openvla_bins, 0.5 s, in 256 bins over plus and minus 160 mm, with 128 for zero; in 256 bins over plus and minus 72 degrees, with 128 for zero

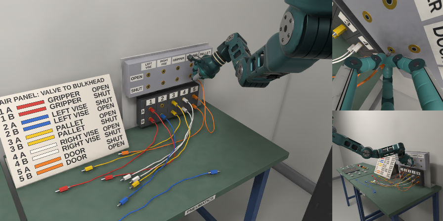R 127 -154 1306, -41 22 89, 60 -67 44, 1, tips 0 -11 151, 1 1 147, -12 7 151. Base. Camera 739, 5 -86 -50

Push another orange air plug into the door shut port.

124 126 133 127 128 127 1 128 128 128 128 128 128 128 128 129 128 128 128
